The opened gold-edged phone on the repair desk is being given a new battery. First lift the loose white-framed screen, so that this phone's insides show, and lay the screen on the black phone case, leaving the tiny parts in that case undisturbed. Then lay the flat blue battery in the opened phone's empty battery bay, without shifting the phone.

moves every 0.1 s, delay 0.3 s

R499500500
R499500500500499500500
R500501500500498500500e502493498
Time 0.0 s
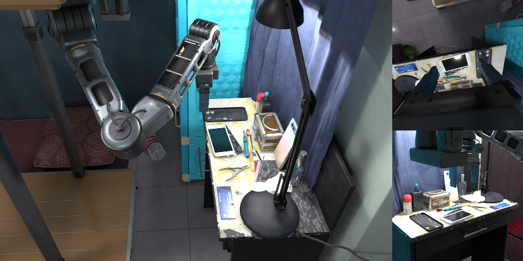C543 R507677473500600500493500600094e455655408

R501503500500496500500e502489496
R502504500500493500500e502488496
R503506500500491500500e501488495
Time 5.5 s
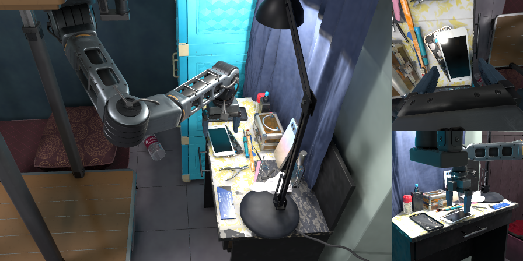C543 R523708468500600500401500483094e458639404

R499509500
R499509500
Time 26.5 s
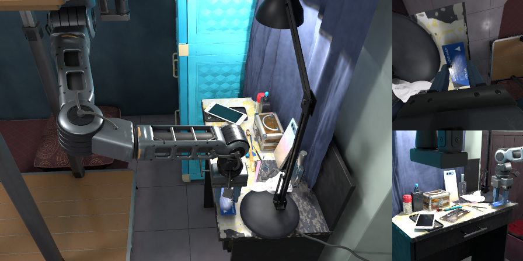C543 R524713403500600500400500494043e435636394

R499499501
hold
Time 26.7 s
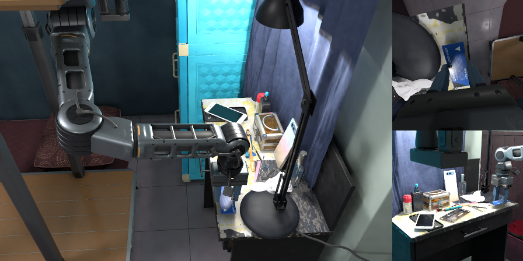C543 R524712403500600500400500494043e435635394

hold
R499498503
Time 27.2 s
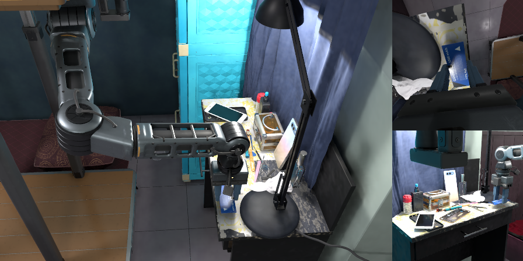C543 R524711403500600500400500494043e435635394

R499497515e511498503
R499498518500497500500e511499503
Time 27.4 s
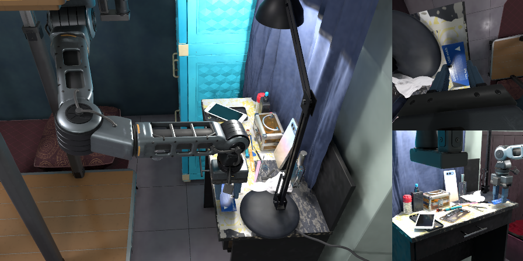C543 R525711405501600500400501493043e435635394

R499498521500497500500e511500503
R499499523500497500500
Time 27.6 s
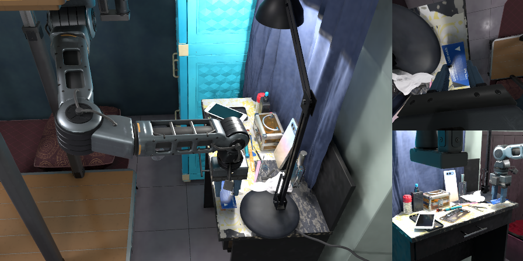C543 R525710408500600500400500492043e435635394

R500498526500496500500
R500499528500496500500
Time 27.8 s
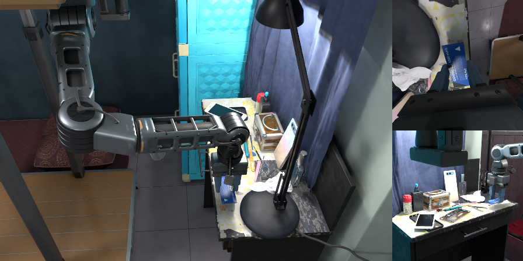C543 R525710412500600500401500489043e436634394

R500500529500496500500
R499500530500496500500
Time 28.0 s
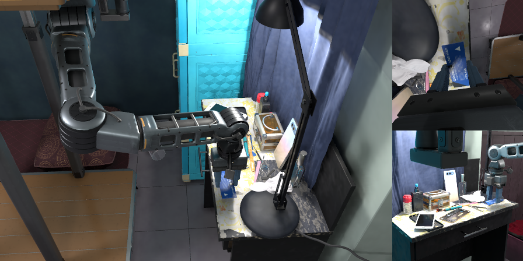C543 R525710417500600500401500487043e437634394

R499500531501496500500e516502506
R500501532501495500500
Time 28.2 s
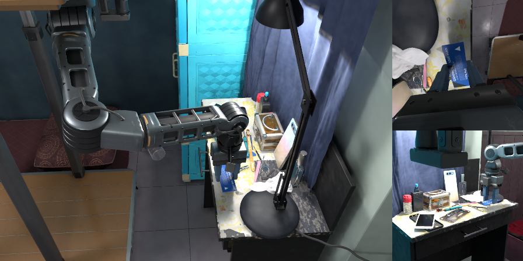C543 R525709423500600500401500484043e439635395

R500502532500495500500
R500503532500496500500
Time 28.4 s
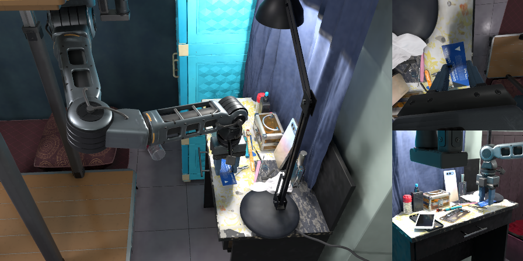C543 R525709429500600500402500481043e441635396

R500502532500496500500
R500503531500495500500
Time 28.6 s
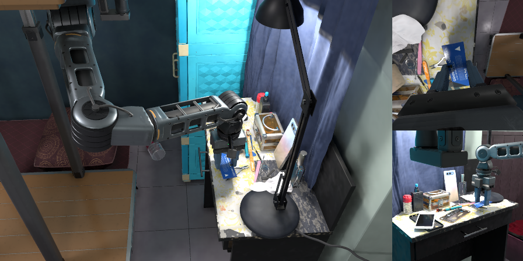C543 R525710436500600500403500477043e444635397

R500503529500496500500e521503510
R499503528500496500500
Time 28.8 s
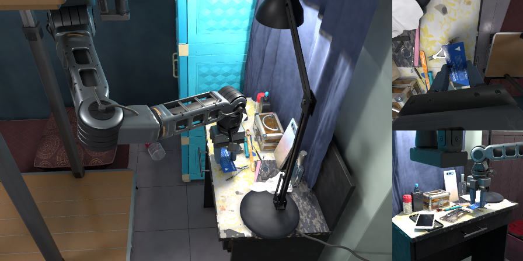C543 R526710442500600500403500475043e447636398

R500503526500496500500
R500504524500496500500
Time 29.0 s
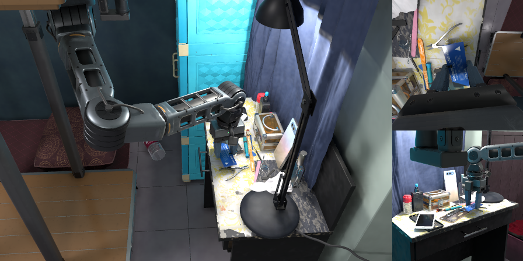C543 R526711448500600500404500471043e450637400

R500504522500497500500
R499504520500498499500
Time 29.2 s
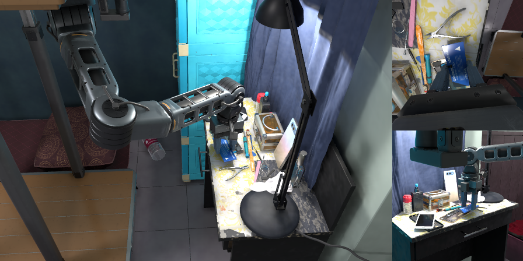C543 R526712454500600500405500469043e453637401

R499504516500498500500
R500504513500498500500
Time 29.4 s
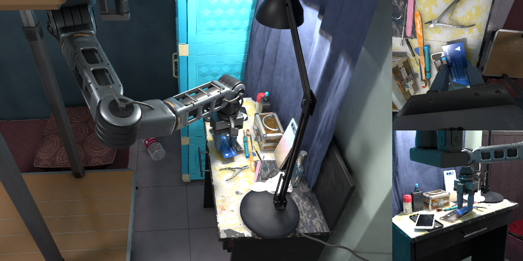C543 R526713458500600500406500466043e456638403

R500504510
R499503506
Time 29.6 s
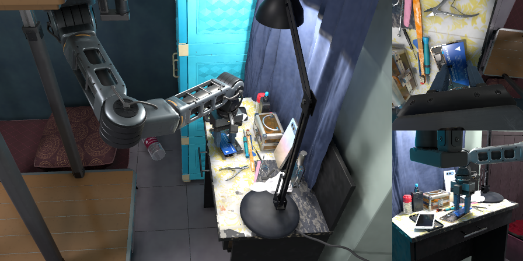C543 R526713462500600500406500465043e457639404

R499502503
R499501501
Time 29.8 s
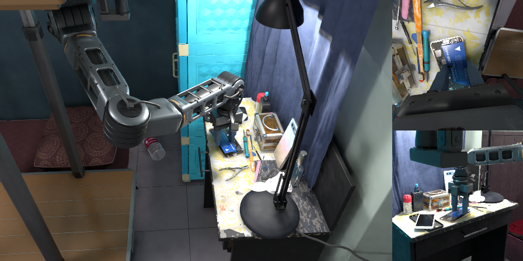C543 R527714464500600500407500464043e459640405

hold
hold
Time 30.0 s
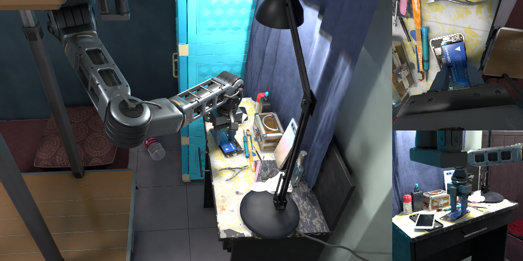C543 R527715465500600500407500464043e459641405

R499500501500499500500
R499501501
R499502500
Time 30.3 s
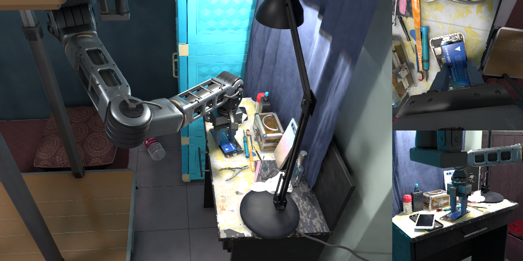C543 R527715465500600500407500464043e459641405

R499502500
R499502500
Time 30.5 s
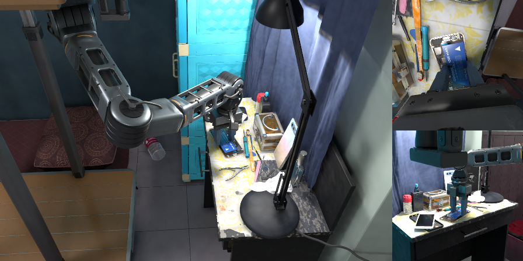C543 R527715465500600500407500463043e459641405

R499503501
R499503501
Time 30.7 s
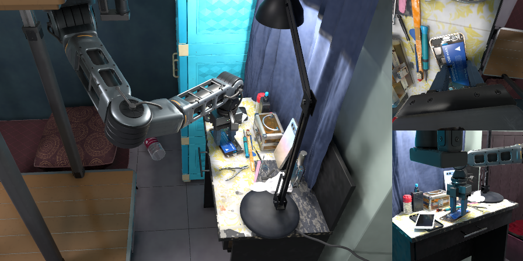C543 R527716465500600500407500463043e459641405

R499502501
R499502500
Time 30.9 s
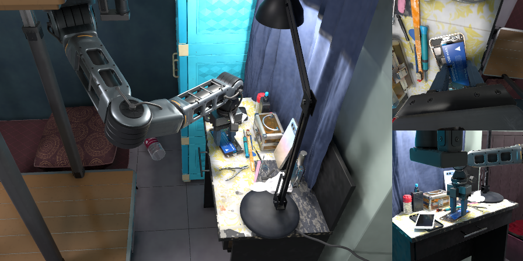C543 R526716465500600500407500463043e459641405

hold
hold
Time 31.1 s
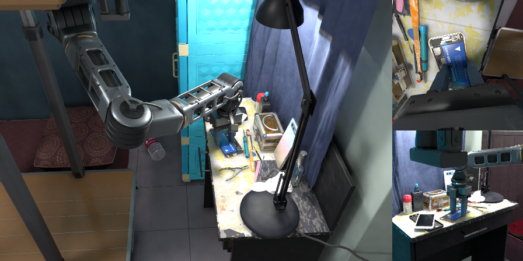C543 R526716465500600500407500463043e459642405

R499502500500499499500
hold
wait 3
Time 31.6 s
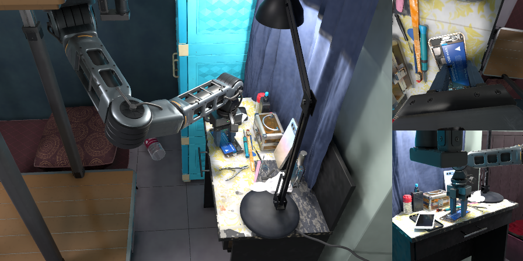C543 R526716465500600500407500463043e459642405

R499502499
hold
hold
R499501499500501500500
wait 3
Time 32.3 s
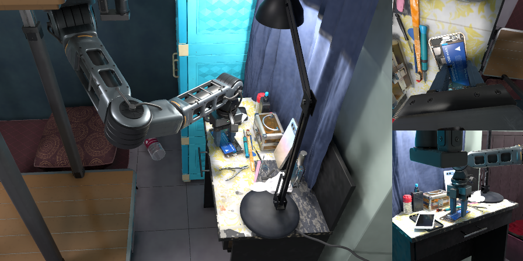C543 R526716465500600500407500463043e459642405

hold
R499500500
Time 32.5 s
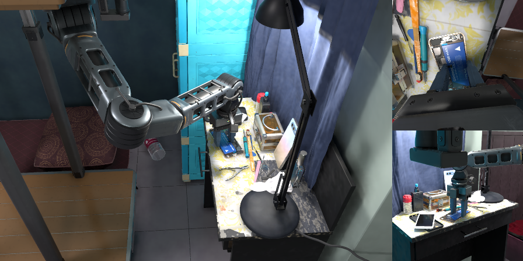C543 R526716465500600500407500463043e459642405

hold
hold
hold
R499499501
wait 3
R499500500500500500514
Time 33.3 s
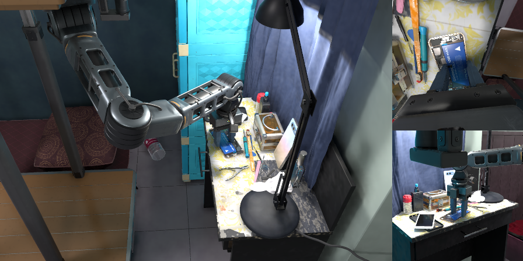C543 R526716465500600500407500463043e459642405

R499500500500500500506
hold
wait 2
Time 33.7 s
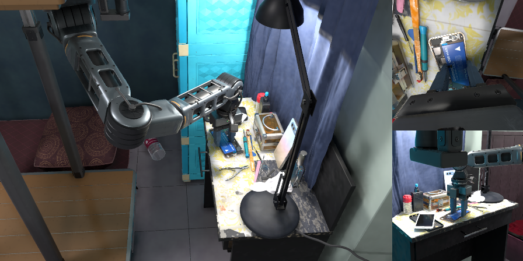C543 R526716465500600500407500463043e459642405

hold
hold
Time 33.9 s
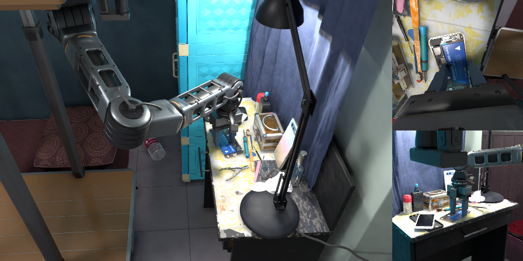C543 R526716465500600500407500463049e459642405

R499499500
R499497500
R500494500
R500492500e505494501
R499489499
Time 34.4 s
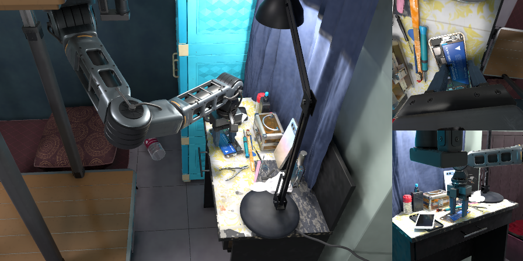C543 R526716465500600500407500463049e459641405

R499488498
R499489497
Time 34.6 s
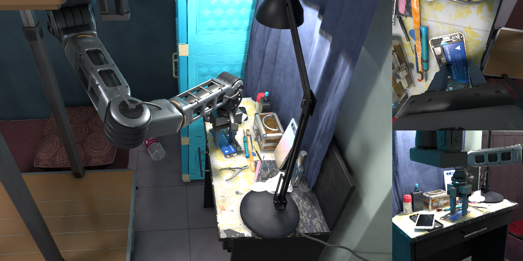C543 R527714465500600500407500463049e459640405

R499492497
hold
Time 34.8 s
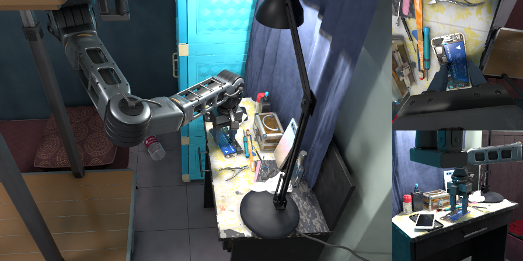C543 R527712464500600500407500463049e459638404

R499499500
hold
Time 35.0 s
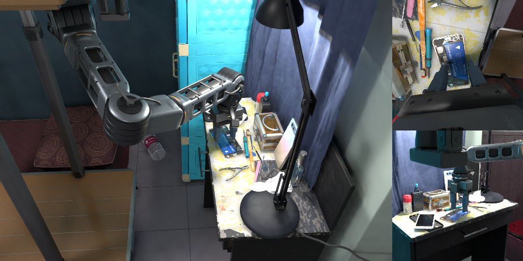C543 R527710464500600500407500463049e458637404

hold
R497498500500500500540
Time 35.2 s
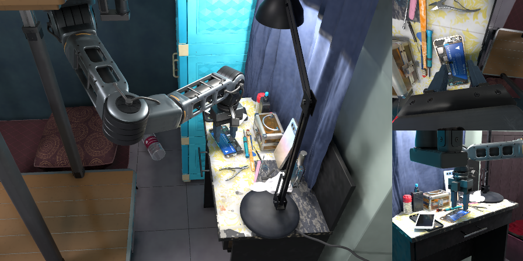C543 R526709463500600500407500463049e458637404

R495495500500500500540
R491492500500500499540
R488489500500500499540
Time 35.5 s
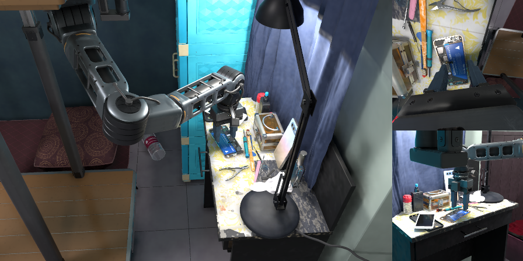C543 R526709463500600500407500463049e458637404

R485486500500500500540
R483483499500500501533
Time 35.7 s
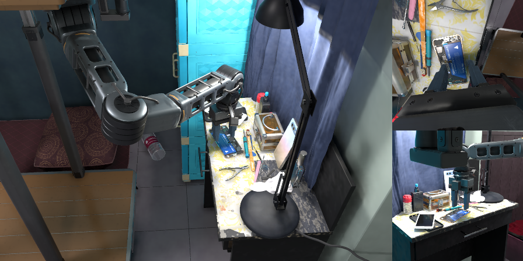C543 R525707463500600500407500463052e457636403

R481482499
R480482499500500500500
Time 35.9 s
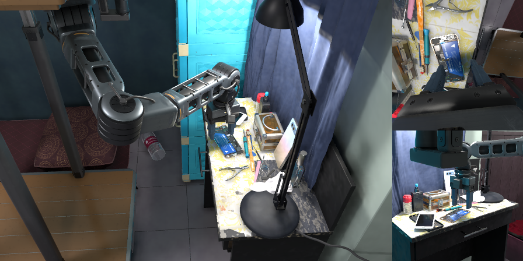C543 R522704463501600500407501463070e455635401

R480482499
R481482499e492490495
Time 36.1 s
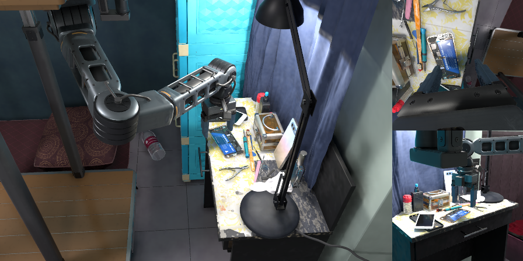C543 R518701463500600500407500463088e452633400

R483484499e494489496
R486487499
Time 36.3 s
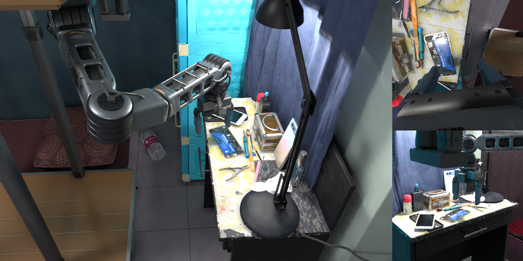C543 R514697463501600500407501463094e450631398

R489491500
R493494500
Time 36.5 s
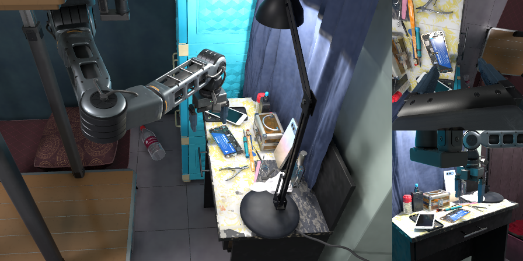C543 R511693462501600500407501463094e447628397

R496497500
hold
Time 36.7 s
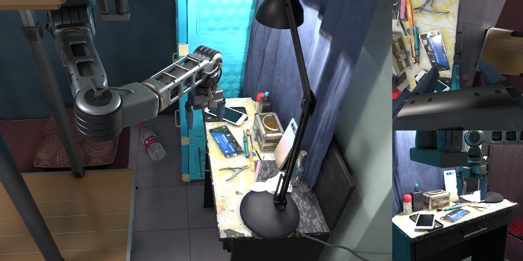C543 R509691462500600500407500463094e446626396

hold
hold
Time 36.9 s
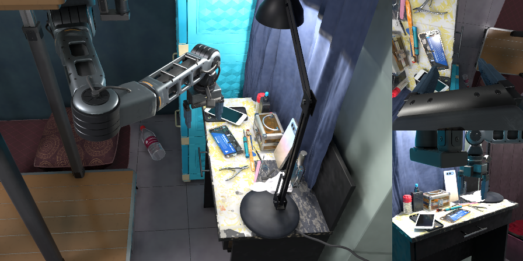C543 R508690462500600500407500463094e445626396

hold
hold
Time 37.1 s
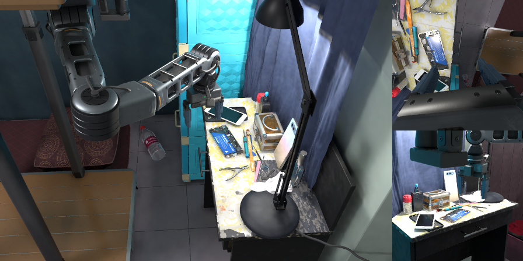C543 R508690462500600500407500463094e445626396

hold
hold
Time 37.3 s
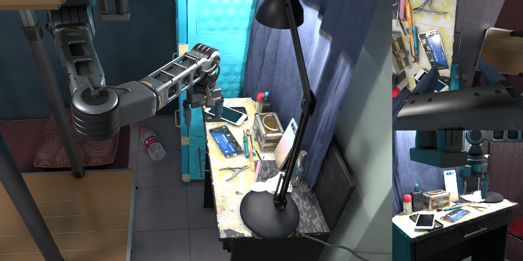C543 R508690462500600500407500463094e445626396

hold
hold
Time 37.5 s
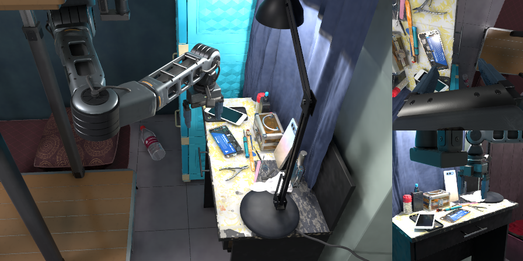C543 R508690462500600500407500463094e445626396

hold
hold
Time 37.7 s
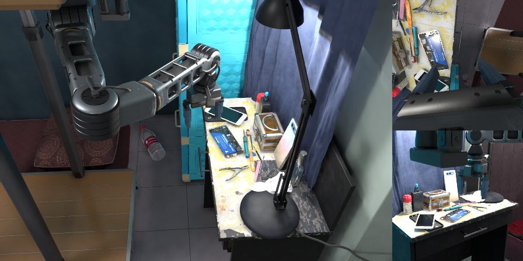C543 R508690462500600500407500463094e445626396

done
